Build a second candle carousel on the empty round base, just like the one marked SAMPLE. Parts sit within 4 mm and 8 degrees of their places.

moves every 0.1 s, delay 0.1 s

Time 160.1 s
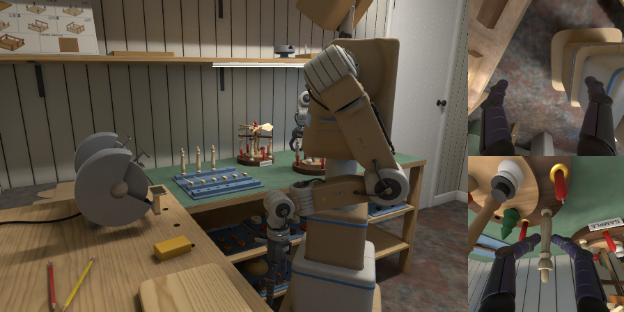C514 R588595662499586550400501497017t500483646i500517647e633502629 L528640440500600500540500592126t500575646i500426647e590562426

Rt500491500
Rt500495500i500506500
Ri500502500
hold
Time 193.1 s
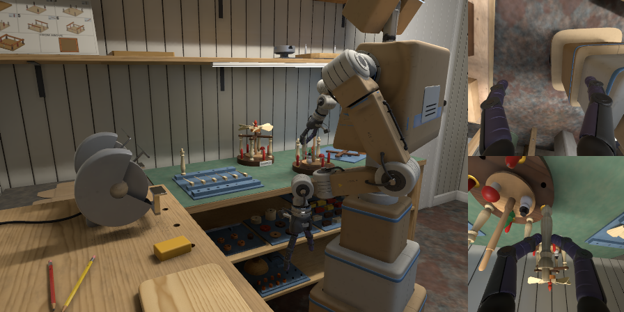C514 R590580636470587540420500440011t500486646i500514646e655503630 L551640474500600500569500572126t500575646i500426647e604562440

R506508495500501500500e500500500
R510514493500505500500e495501499
R512517491500508500500e490501498
R511515492500507500500e491501498
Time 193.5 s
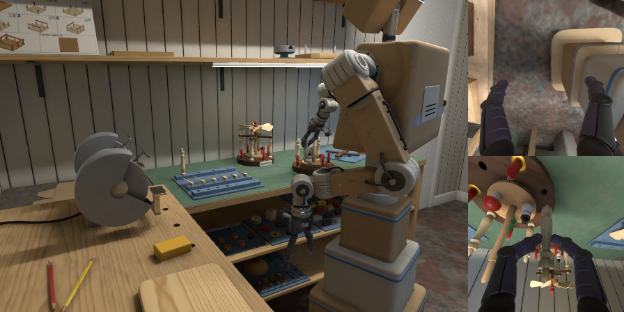C514 R594585633472587542417500445011t500486646i500514646e654503630 L551640474500600500569500572126t500575646i500426647e604562440

R508510494e496501499
R505505496e498500499
hold
R501499499
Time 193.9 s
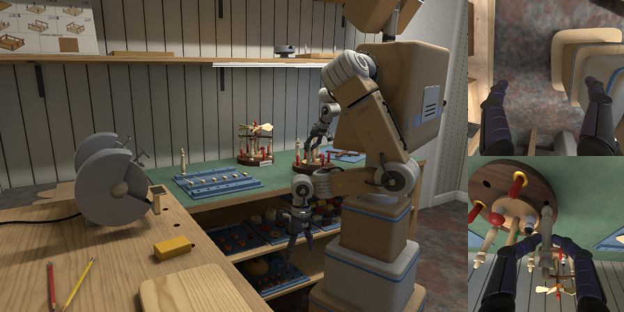C514 R596589632474587543415500447011t500486646i500514646e653503630 L551640474500600500569500572126t500575646i500426647e604562440

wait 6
R501498499
hold
R501499499
hold
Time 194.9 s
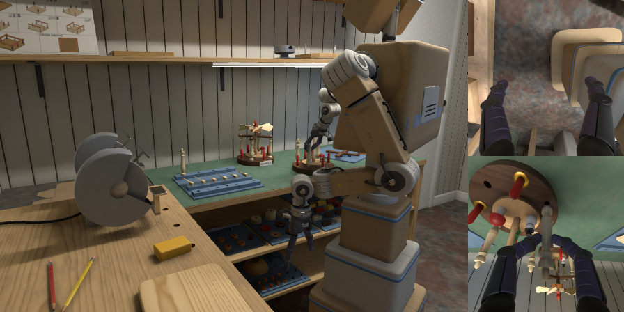C514 R596589632474587542415500447011t500486646i500514646e653503630 L551640474500600500569500572126t500575646i500426647e604562440

hold
R500501499t500515493i500479491
R501504499t500522488i500469484
R501504499t500523487i500468482
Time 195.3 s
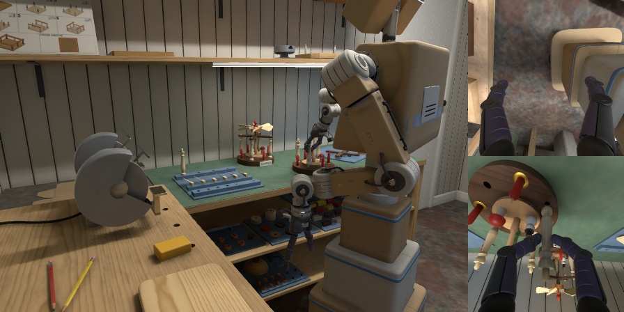C514 R596590632474587542415500447011t500487646i500514646e653504630 L551640474500600500569500572126t500575646i500426647e604562440

R500502499t500523488i500467482
R500502499
R500502499
R501503499
